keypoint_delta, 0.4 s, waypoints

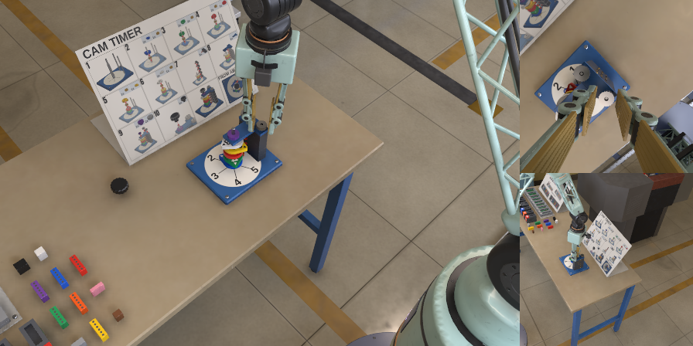R 49 912 824, 0 100 0, 99 0 -15, 33. Camera 1860, 4 80 59, 100 -5 0

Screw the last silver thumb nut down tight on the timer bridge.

R500500500501499484501499515
